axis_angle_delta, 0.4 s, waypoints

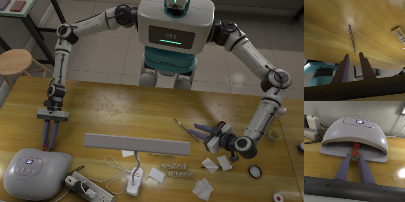R 666 -469 26, 91 8 -40, 9 -100 0, 25. L 452 193 78, -41 -60 -69, 83 -56 0, 30. Base. Camera 801 43 890, -49 -8 -87, -22 98 3

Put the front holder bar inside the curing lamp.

right position: 4.8 0.4 0.0; rotation: -0.54 -0.38 -0.75 0.1; gripper: 0.0
left position: 0.0 0.0 0.0; rotation: -0.85 0.51 0.13 0.1
base: 0.0 0.0 0.0
